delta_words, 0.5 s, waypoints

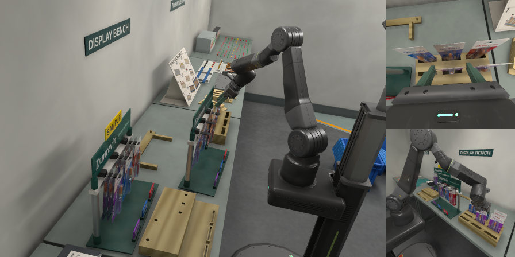R 212 707 1671, -56 82 11, 19 0 98, 77. Base. Camera 880, 5 47 88, 99 -10 0

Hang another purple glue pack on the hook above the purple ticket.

R right 4 up 94 near 12 close 1 B500500500
